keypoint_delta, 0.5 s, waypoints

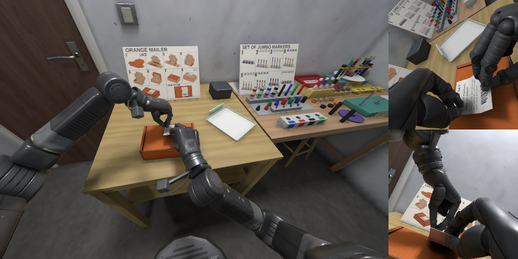R -63 356 320, -44 55 71, -4 -80 60, 0, tips 15 43 123, 23 53 125, 7 53 124, -10 43 56, -22 41 51. L -106 364 383, 4 100 6, -81 7 -58, 0, tips 15 -42 124, 24 -51 125, 6 -51 125, -10 -41 60, -21 -40 55. Base. Head -12 36. Camera 1268, 2 71 70, 100 -3 0

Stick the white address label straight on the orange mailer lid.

R501524494t501517493i498489495m499492496r500499500l500500500 L526527501495500497502500502t501497499i500502500m500501500r500500500l501500500 B500500500 E500500
